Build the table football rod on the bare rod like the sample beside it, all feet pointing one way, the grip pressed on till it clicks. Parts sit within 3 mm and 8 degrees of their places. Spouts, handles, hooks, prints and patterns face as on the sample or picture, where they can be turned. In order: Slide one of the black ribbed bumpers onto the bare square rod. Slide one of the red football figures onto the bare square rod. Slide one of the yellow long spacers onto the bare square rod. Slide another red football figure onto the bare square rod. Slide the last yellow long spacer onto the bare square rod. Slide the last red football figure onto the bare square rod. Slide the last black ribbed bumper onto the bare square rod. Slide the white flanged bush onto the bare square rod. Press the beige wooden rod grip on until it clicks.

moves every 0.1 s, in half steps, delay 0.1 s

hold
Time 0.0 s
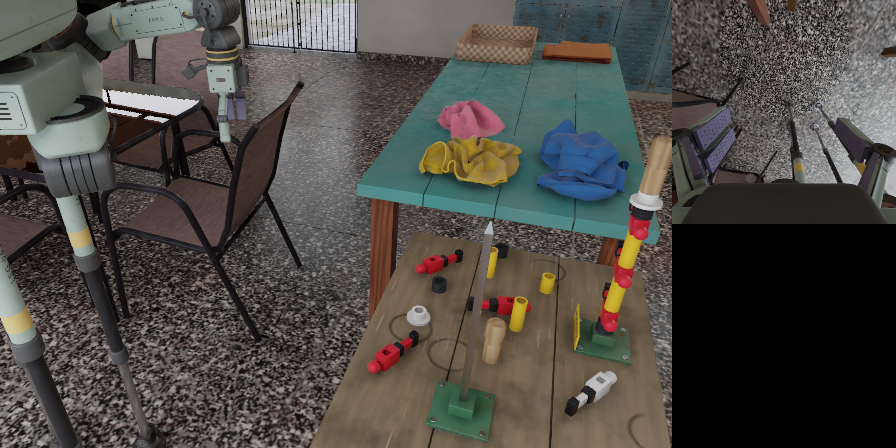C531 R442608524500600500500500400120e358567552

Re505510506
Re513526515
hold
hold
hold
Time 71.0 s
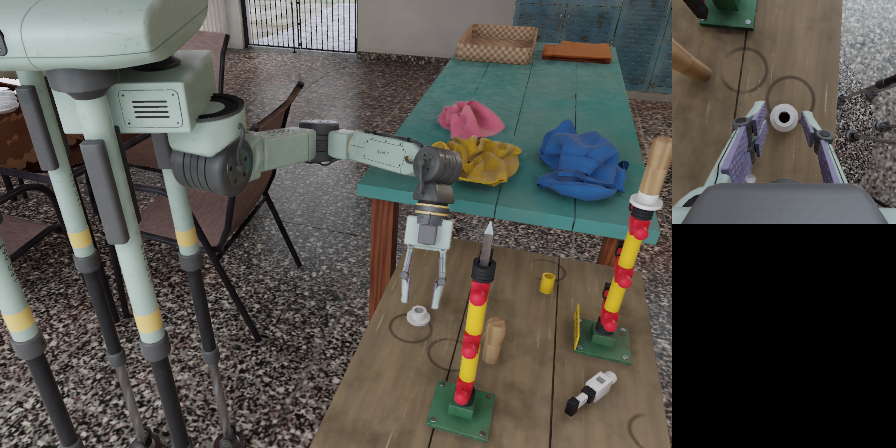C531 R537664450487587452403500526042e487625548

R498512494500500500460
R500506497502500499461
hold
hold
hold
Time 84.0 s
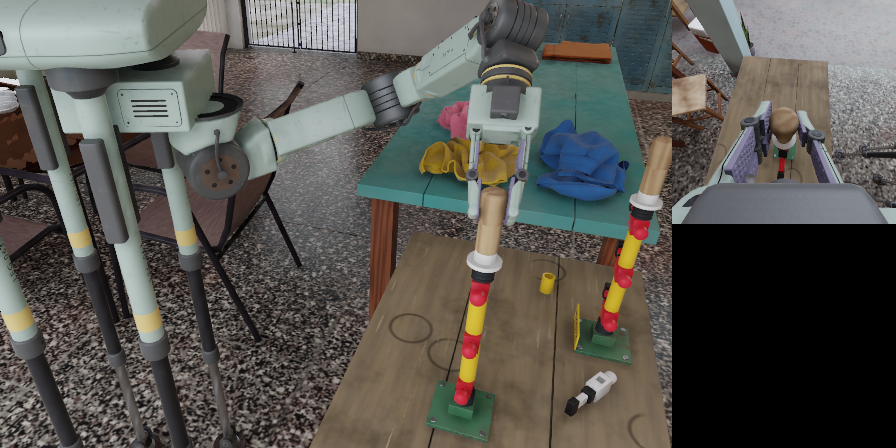C531 R546582393483570430403502525030e525587506

hold
hold
hold
R502520496
R503512500e499490498
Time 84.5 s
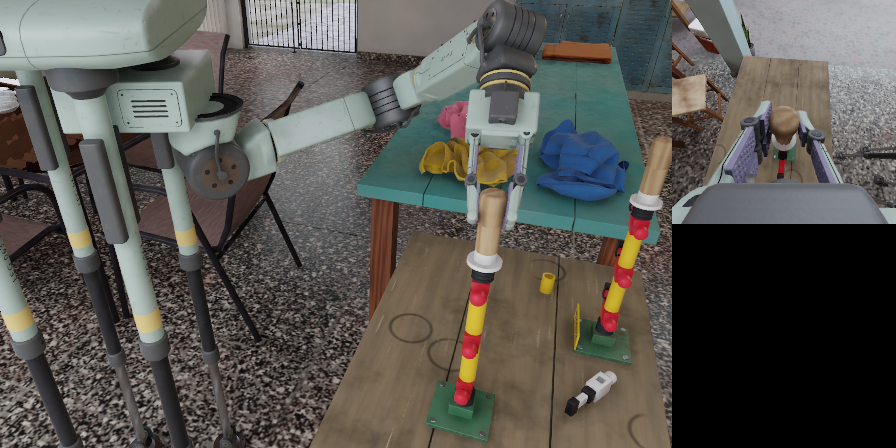C531 R546583393483570430403501525030e525587506

R503504500
R501496502
hold
hold
R499498498
R499500498500500500514
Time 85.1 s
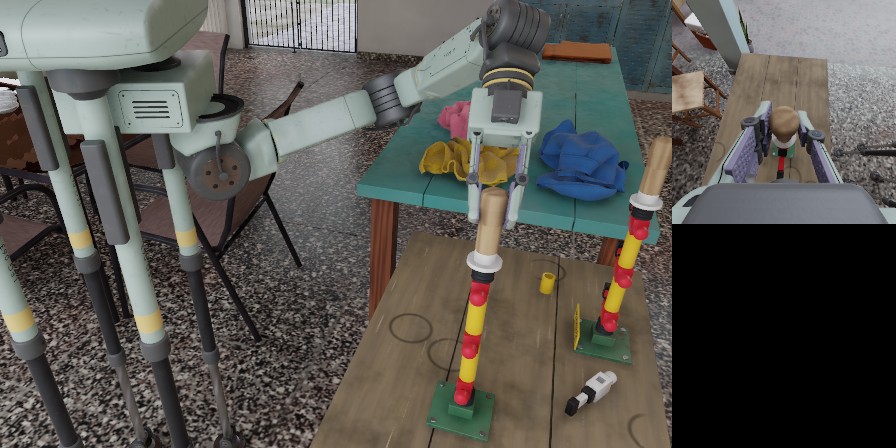C531 R547583394482571432403500526030e525586506

hold
hold
hold
R501500502500500500526
R504492507
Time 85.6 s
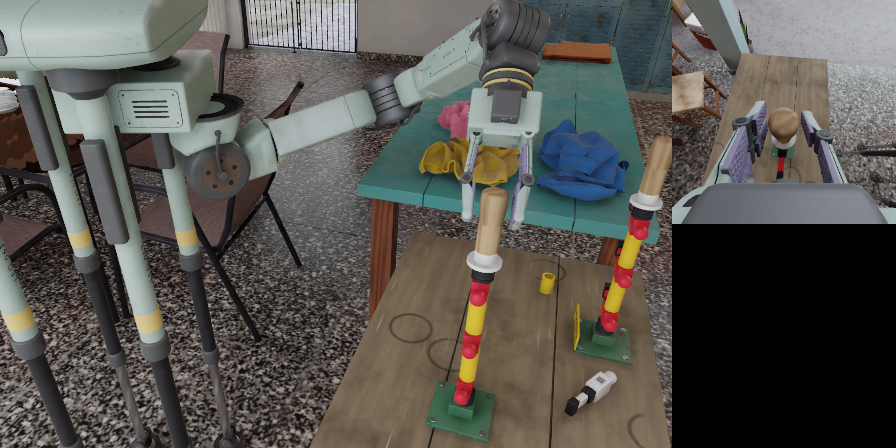C531 R547583393482571432403500526045e525586506

R505482519
R508464535
R511450548e487476516
R515444555e484470518
R514448551
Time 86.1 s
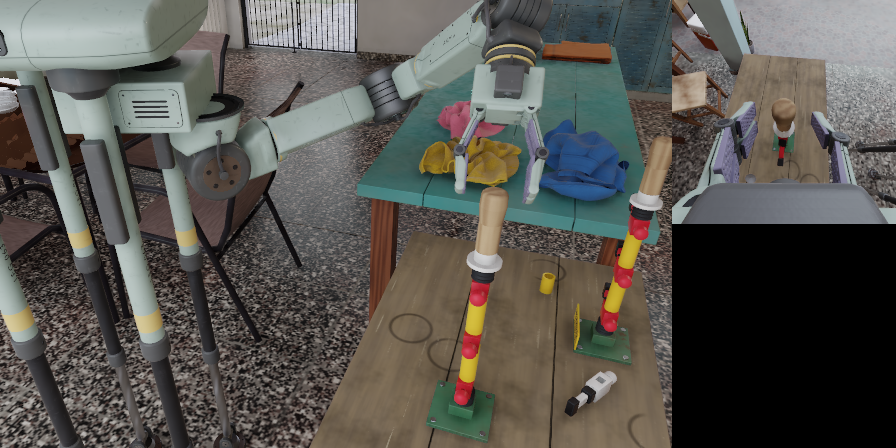C531 R549574402482571432403500525070e523581509

R511460538
R506474523
R503488510
hold
R500502500
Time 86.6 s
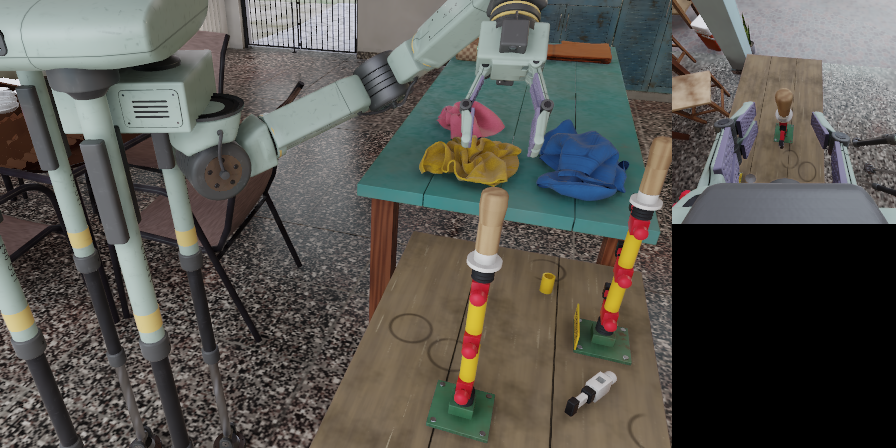C531 R551566410482571432403500526070e521578510

hold
hold
hold
hold
hold
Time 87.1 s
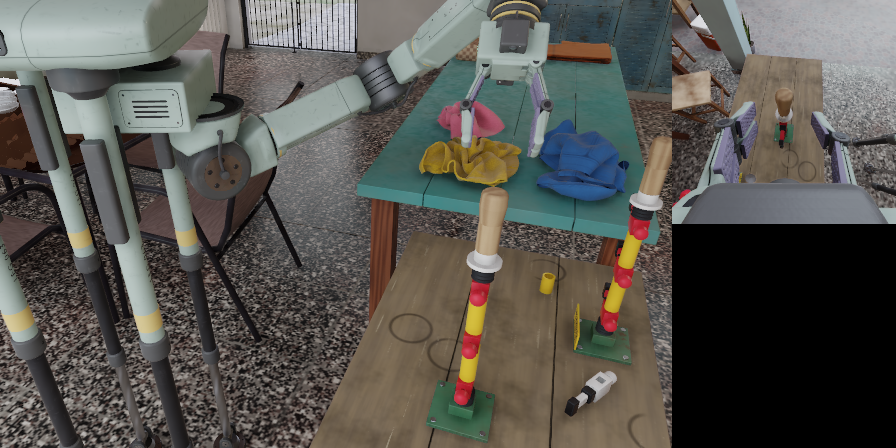C531 R551566410482571432403500526070e521578510

hold
hold
hold
hold
hold
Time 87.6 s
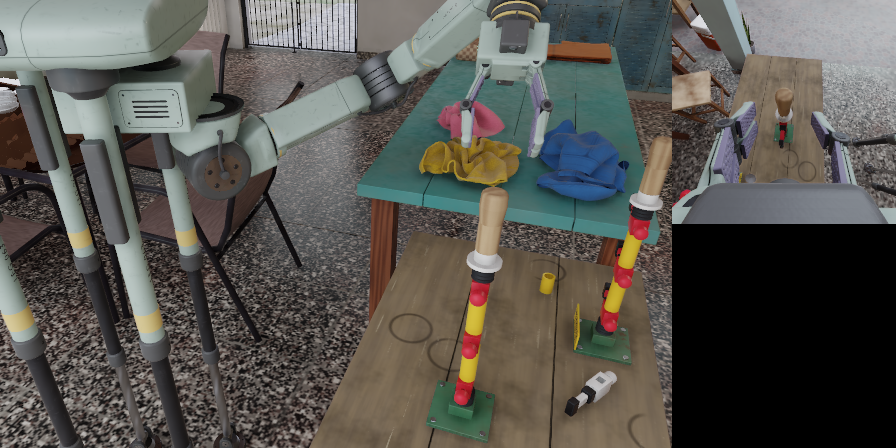C531 R551566410482571432403500526070e521578510

done
